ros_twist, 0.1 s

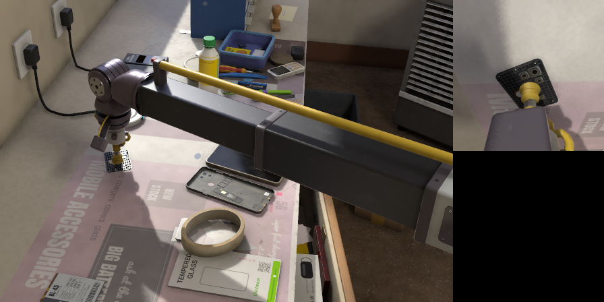R 970 277 1, 1 0 -100, -53 -84 0, 0. Camera 70 709 733, 63 -51 -58, -61 -79 3

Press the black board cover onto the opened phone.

twist: {linear: {x: -0.007, y: -0.043, z: 0.074}, angular: {x: 0.00, y: 0.01, z: 0.43}}
gripper: {position: 0.000}
